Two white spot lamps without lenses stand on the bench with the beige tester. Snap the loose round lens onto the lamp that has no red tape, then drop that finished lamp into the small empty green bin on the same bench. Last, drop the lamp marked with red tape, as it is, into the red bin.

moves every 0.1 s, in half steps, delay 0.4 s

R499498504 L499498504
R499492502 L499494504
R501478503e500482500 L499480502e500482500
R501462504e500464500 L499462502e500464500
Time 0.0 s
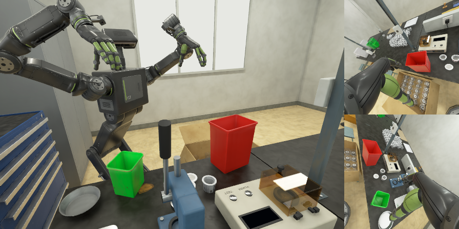C519 R442505407500600499587500451096t515488623i521606624m504606625r487607622l472604602e355493408 L524509467501600500412501548096t515512623i521394624m504394625r487393622l472396602e522492548

R501450504e499454502 L501450503e498454499
R499450504e501456503 L501450504e498456499
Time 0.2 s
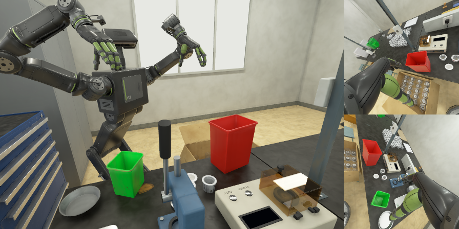C519 R442505406500600500587500451096t515488623i521606624m504606625r487607622l472604602e355493408 L524509468501600500412501548096t515512623i521394624m504394625r487393622l472396602e522491548

R499454504e500460500 L501456504e498460499
R499460504e501464498 L499460502e500462500
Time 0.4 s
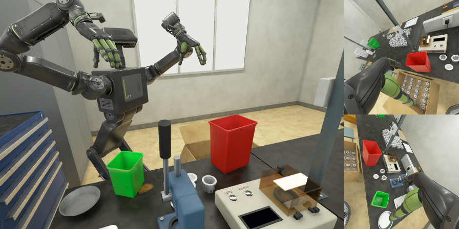C519 R442501407500600500587500451096t515488623i521606624m504606625r487607622l472604602e355489408 L524505467501600500412501548096t515512623i521394624m504394625r487393622l472396602e522487548

R499470502e499468497 L499470502e502466501
R499484502e498480495 L499482504e506478502
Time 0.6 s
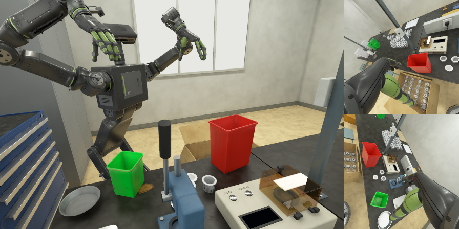C519 R442495407500600499587500451096t515488623i521606624m504606625r487607622l472604602e355484408 L524499468500600500412500548096t515512623i521394624m504394625r487393622l472396602e521483548

hold
hold
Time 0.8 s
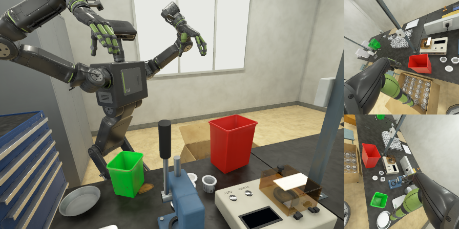C519 R442491407500600499587500451096t515488623i521606624m504606625r487607622l472604602e355480408 L524495467500600500412500548096t515512623i521394624m504394625r487393622l472396602e521478547

hold
hold
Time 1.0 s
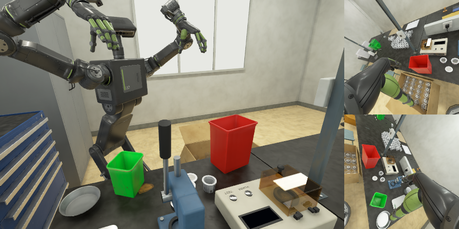C519 R442489406500600500587500451096t515488623i521606624m504606625r487607622l472604602e355477408 L524493467501600500412501548096t515512623i521394624m504394625r487393622l472396602e522475548

hold
hold
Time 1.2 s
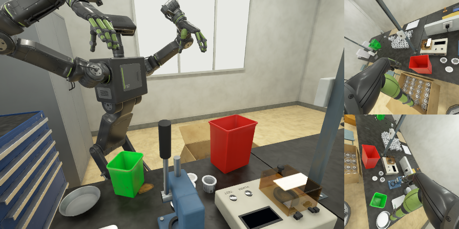C519 R443489406500600500587500451096t515488623i521606624m504606625r487607622l472604602e355477408 L524493467500600500412500548096t515512623i521394624m504394625r487393622l472396602e522476548

Ri501500500m501500500r500484501l500495502
Ri502500500r500456492l502471507
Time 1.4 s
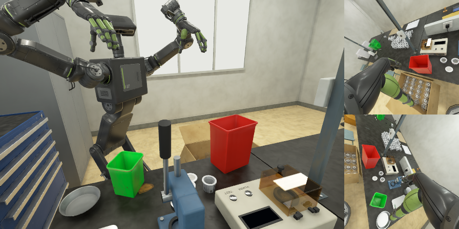C519 R442489406500600500587500451096t515488623i521606624m504606625r487607622l472604602e355477408 L524493468500600500412501548096t515512623i521394624m504394625r487393622l472396602e522476548

Rm502500500r502437465l506442492
Ri502500500r503451448l507441464
Rr503477456l505465455
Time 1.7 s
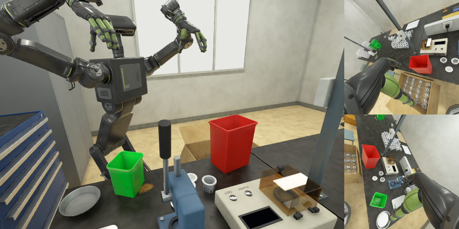C519 R442489406500600500587500451096t515488623i521606624m504606625r487604622l472603603e355477408 L524493467500600500412501548096t515512623i521394624m504394625r487393622l472396602e522476548

Rl501491468
Rr500500495l500500488
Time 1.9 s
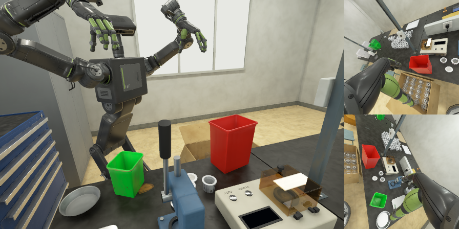C519 R443489406500600500587500451096t515488623i523605624m505606625r488563613l473574609e355477408 L524493467500600500412501548096t515512623i521394624m504394625r487393622l472396602e522476548

Rt500503501i500496501m500497500r500500496l501500494
R501516504500498500500t500505501i500492501m500495500
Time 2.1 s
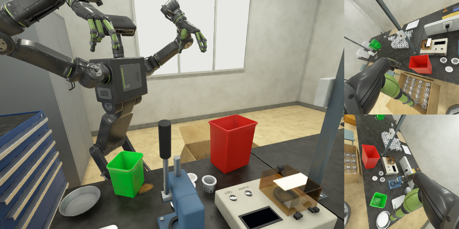C519 R442489406500600500587500451096t515488623i524605624m506606625r490540575l479538575e355477408 L524493467500600500412501548096t515512623i521394624m504394625r487393622l472396602e522475548

R499542504500496500500m500495500
R499570502500494500500t500506501m500495500
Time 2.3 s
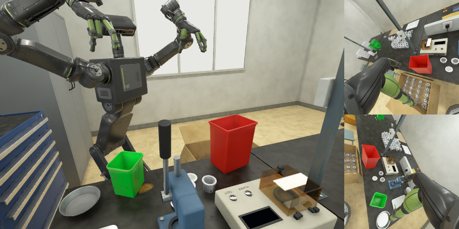C519 R442489406500600500587500451096t515488623i524605624m506606625r490540569l478539564e355477408 L524493467500600500412501548096t515512623i521394624m504394625r487393622l472396602e522475548

R501590503500492500500m500499500
R506598502500492500500t500512502i500495501m500495500r500501498l500501498
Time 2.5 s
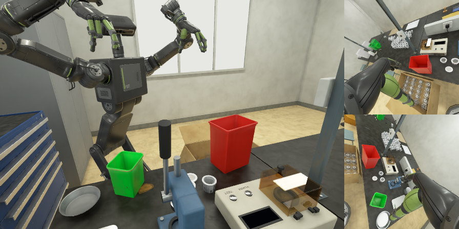C519 R443490406500600499588500452096t515490624i524601625m506604625r490540567l479539561e355478407 L524493468500600500412501548096t515512623i521394624m504394625r487393622l472396602e522475548

R512598502500492500500t500503500i500498500m500498500r500501500l500500499e528610442
R520588505498490499500t500509501i500495501m500494500r500501498l500500498e526588460
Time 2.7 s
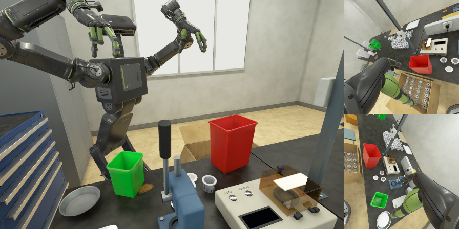C519 R443498406500600500589500454091t515493624i524597625m506601625r490540566l479539560e354484403 L524493468500600500412501548096t515512623i521394624m504394625r487393622l472396602e522475548

R523574506497492501500t500495499i500503499m501500500r500500501l500500501e496530494
R525568507499494502500m500501500 L498498506
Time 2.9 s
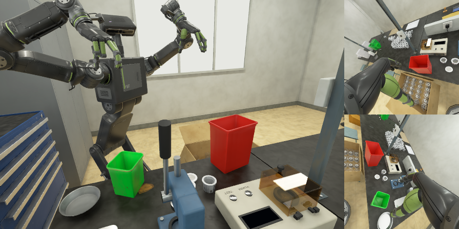C519 R443509406500600500590500456086t515497625i524597626m506600625r490540566l479539560e356495397 L524493467500600500412501548096t515512623i521394624m504394625r487393622l472396602e522475548

R535576503500492500500m500502500
R546586501500492500500
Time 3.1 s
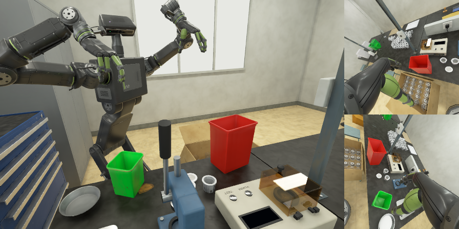C519 R445520406500600500592500460080t515501625i524594626m506597625r491541565l479539559e359506392 L524493467500600500412500548096t515512623i521394624m504394625r487393622l472396602e522476548

R556586498500492500500
R563586496501490498500
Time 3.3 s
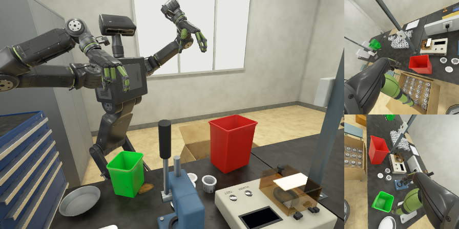C519 R448528406500600500593500462082t515499625i524596625m506597625r491540566l479539559e358506393 L524493467500600500412501548096t515512623i521394624m504394625r487393622l472396602e522475548

R565584497499490497500
R566580499498492499500
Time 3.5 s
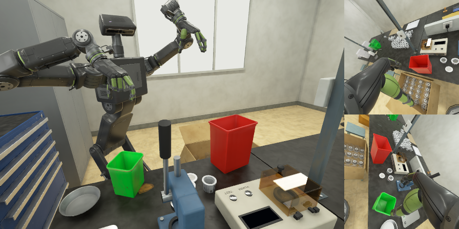C519 R453537406499600500594500465086t515496625i524597625m506597625r491540566l479539560e360508391 L524493468501600500412501548096t515512623i521394624m504394625r487393622l472396602e522476548

R566578499498492499500e569580484
R568576500498492499500e562572492
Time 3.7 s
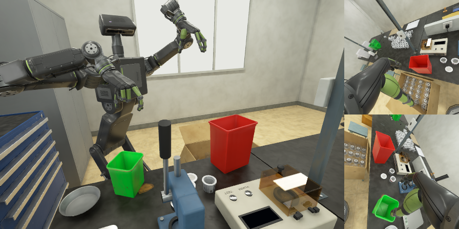C519 R460547405500600500595500469086t515496625i524597625m506597625r491540566l479539560e367515387 L524493467501600500412501548096t515512623i521394624m504394625r487393622l472396602e522475548

R568576498500492500500
R571578497500492500500
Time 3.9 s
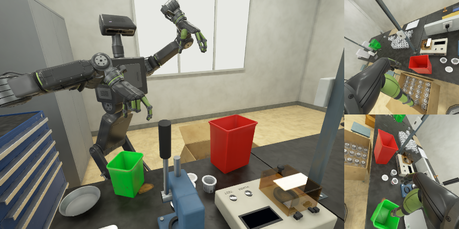C519 R468556405500600500596500472086t515496625i524597625m506597625r491540566l479539560e375525384 L524493467500600500412501548096t515512623i521394624m504394625r487393622l472396602e522475548

R571580497498492499500
R571578497499492497500
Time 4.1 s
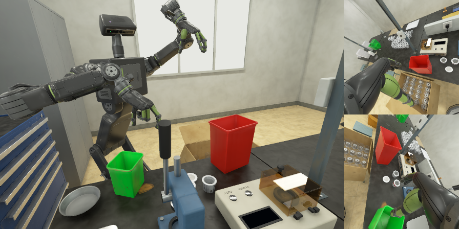C519 R475565405500600500597500476086t515496625i524597625m506597625r491540566l479539560e382532383 L524493467500600500412501548096t515512623i521394624m504394625r487393622l472396602e522476548

R569578496501492498500
R570578494500492500500
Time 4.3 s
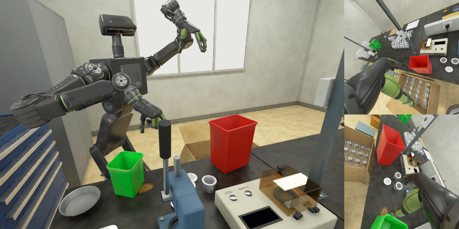C519 R483574404499600500598501479086t515496625i524597625m506597625r491540566l479539560e389540383 L524493467501600500412501548096t515512623i521394624m504394625r487393622l472396602e522475548

R570580494498492499500
R567580496499492497500
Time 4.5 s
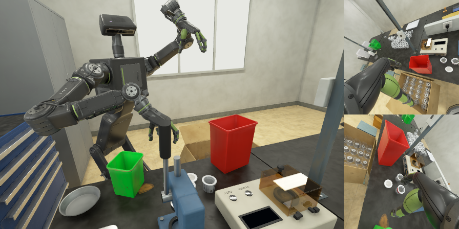C519 R491583404500600500599500483086t515496625i524597625m506597625r491540566l479539560e396547385 L524493467500600500412501548096t515512623i521394624m504394625r487393622l472396602e522475548

R559576495499492497500
R550570496498492499500 L499498504
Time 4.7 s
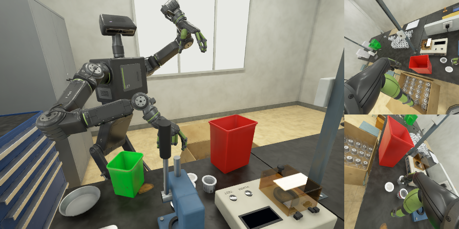C519 R499591404499600500599501486086t515496625i524597625m506597625r491540566l479539560e402552387 L524493467501600500412501548096t515512623i521394624m504394625r487393622l472396602e522475548

R535556497500496500500
R518538498501498498500e520502505
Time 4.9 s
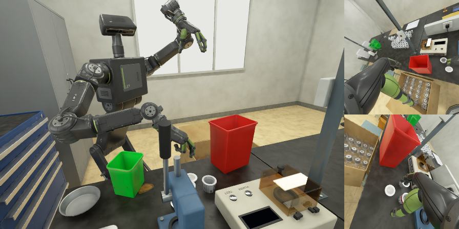C519 R507600403500600500599500490086t515496625i524597625m506597625r491540566l479539560e408557390 L524493467501600500412501548096t515512623i521394624m504394625r487393622l472396602e522475548

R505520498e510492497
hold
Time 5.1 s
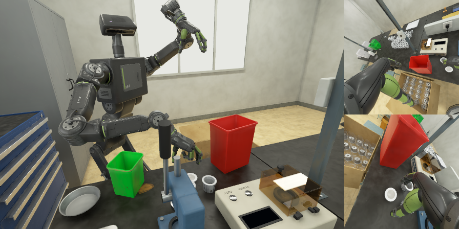C519 R513608403500600499600500494086t515496625i524597625m506597625r491540566l479539560e413560392 L524493467501600500412501548096t515512623i521394624m504394625r487393622l472396602e522475548

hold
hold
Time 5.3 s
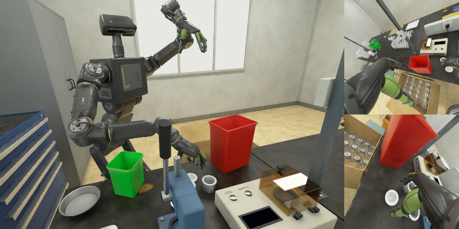C519 R515613403500600500600500495086t515496625i524597625m506597625r491540566l479539560e416560393 L524493467500600500412501548096t515512623i521394624m504394625r487393622l472396602e522475548

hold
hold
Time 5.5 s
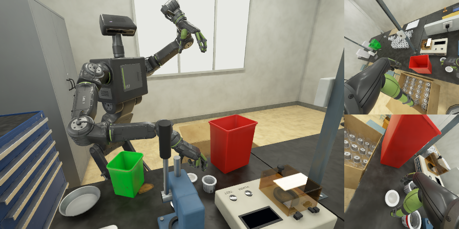C519 R515614402500600500600500495086t515496625i524597625m506597625r491540566l479539560e416559393 L524493467501600500412501548096t515512623i521394624m504394625r487393622l472396602e522475548

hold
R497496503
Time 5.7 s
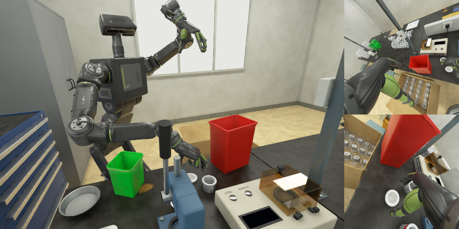C519 R515614402500600500600500495086t515496625i524597625m506597625r491540566l479539560e416559393 L524493467501600500412501548096t515512623i521394624m504394625r487393622l472396602e522475548

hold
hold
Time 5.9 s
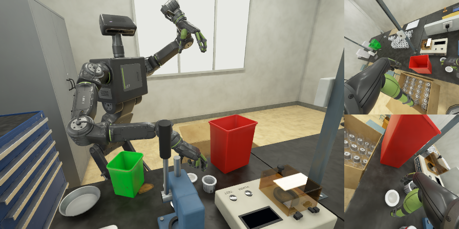C519 R515614402500600500600500495086t515496625i524597625m506597625r491540566l479539560e416560393 L524493467500600500412501548096t515512623i521394624m504394625r487393622l472396602e522475548

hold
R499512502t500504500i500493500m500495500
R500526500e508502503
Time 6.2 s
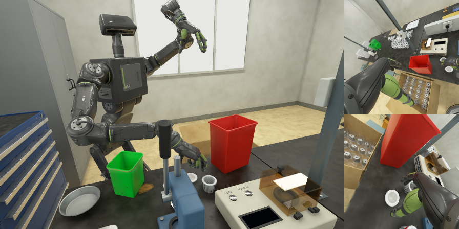C519 R515614402500600500600500495086t515496625i524597625m506597625r491540566l479539560e415559393 L524493467500600500412501548096t515512623i521394624m504394625r487393622l472396602e522475548

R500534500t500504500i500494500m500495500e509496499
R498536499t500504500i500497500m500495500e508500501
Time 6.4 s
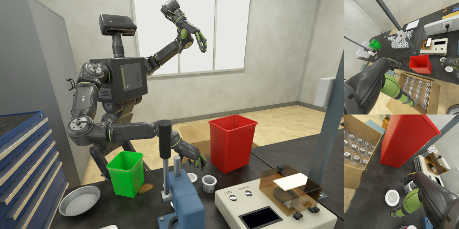C519 R515614402500600500600500495086t515496625i524597625m506597625r491540566l479539560e415559393 L524493467500600500412501548096t515512623i521394624m504394625r487393622l472396602e522475548

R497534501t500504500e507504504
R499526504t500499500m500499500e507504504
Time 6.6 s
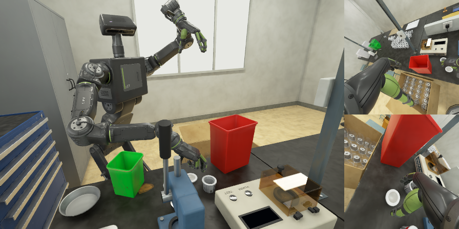C519 R515617402500600500600500495079t515499625i524592625m506594625r491540566l479539560e416560393 L524493467500600500412501548096t515512623i521394624m504394625r487393622l472396602e522475548

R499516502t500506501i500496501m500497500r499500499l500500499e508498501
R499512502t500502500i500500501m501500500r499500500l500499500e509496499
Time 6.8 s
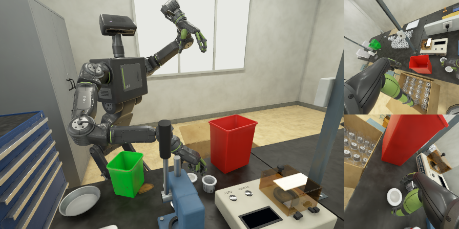C519 R515621402500600500600500495075t515501625i524590625m506592625r491540566l479539560e416560393 L524493467500600500412501548096t515512623i521394624m504394625r487393622l472396602e522475548

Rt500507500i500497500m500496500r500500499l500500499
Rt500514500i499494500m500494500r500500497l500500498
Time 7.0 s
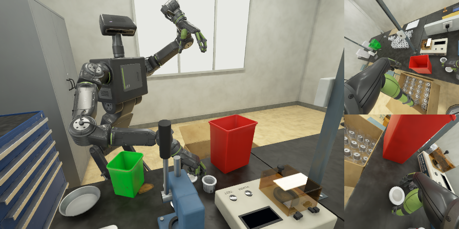C519 R515624402500600500600500495071t515503625i524589625m506589625r491540566l479539560e417560393 L524493467500600500412501548096t515512623i521394624m504394625r487393622l472396602e522475548

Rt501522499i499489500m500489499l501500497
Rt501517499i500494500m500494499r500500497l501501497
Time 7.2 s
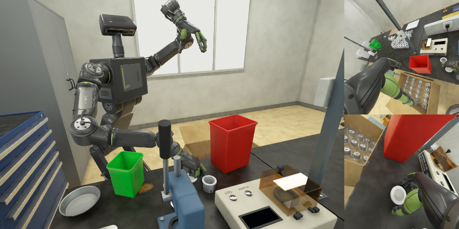C519 R515626402500600500600500495069t515504625i524587626m506588625r490540566l479539559e417559393 L524493467501600500412501548096t515512623i521394624m504394625r487393622l472396602e522475548

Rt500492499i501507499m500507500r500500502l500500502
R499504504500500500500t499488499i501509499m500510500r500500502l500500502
